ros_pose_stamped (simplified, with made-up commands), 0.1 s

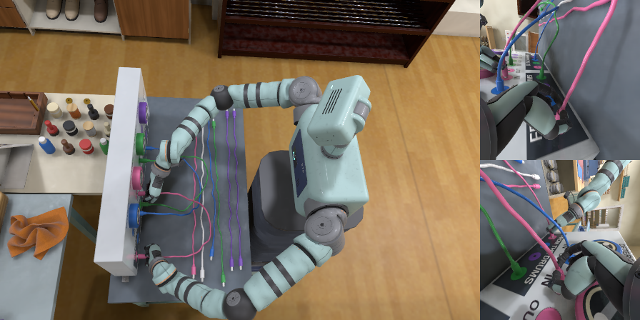R 581 26 165, 57 0 -82, 0 100 0, 0, tips 16 28 90, 18 45 91, 6 37 58. L 581 220 49, 57 1 -82, -1 100 0, 1, tips 16 -28 90, 18 -46 92, 5 -37 58. Base. Camera 414 456 1382, -13 -42 -90, -99 4 12
right_pose: {position: {x: 0.5815, y: 0.0258, z: 0.1648}, orientation: {x: -0.001, y: 0.954, z: -0.001, w: 0.299}}
right_gripper: {position: 0.0003}
right_thumb: {thumb_x: 0.0162, thumb_y: 0.0283, thumb_z: 0.0897}
right_index: {index_x: 0.0181, index_y: 0.0454, index_z: 0.0915}
right_middle: {middle_x: 0.0057, middle_y: 0.0371, middle_z: 0.0577}
left_pose: {position: {x: 0.5815, y: 0.2205, z: 0.0491}, orientation: {x: -0.003, y: 0.953, z: 0.002, w: 0.301}}
left_gripper: {position: 0.0005}
left_thumb: {thumb_x: 0.0165, thumb_y: -0.0284, thumb_z: 0.0900}
left_index: {index_x: 0.0181, index_y: -0.0462, index_z: 0.0916}
left_middle: {middle_x: 0.0053, middle_y: -0.0368, middle_z: 0.0579}
base: {forward: 0.0000, left: 0.0000, turn_left: 0.000}

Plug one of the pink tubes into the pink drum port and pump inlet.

right_pose: {position: {x: 0.5922, y: 0.0262, z: 0.1632}, orientation: {x: -0.001, y: 0.955, z: -0.002, w: 0.298}}
right_gripper: {position: 0.0000}
right_thumb: {thumb_x: 0.0155, thumb_y: 0.0369, thumb_z: 0.0857}
right_index: {index_x: 0.0173, index_y: 0.0371, index_z: 0.0861}
right_middle: {middle_x: 0.0057, middle_y: 0.0370, middle_z: 0.0567}
left_pose: {position: {x: 0.5928, y: 0.2221, z: 0.0486}, orientation: {x: -0.003, y: 0.953, z: 0.004, w: 0.303}}
left_gripper: {position: 0.0000}
left_thumb: {thumb_x: 0.0157, thumb_y: -0.0375, thumb_z: 0.0856}
left_index: {index_x: 0.0175, index_y: -0.0373, index_z: 0.0861}
left_middle: {middle_x: 0.0052, middle_y: -0.0368, middle_z: 0.0556}
base: {forward: -0.0001, left: 0.0000, turn_left: 0.000}
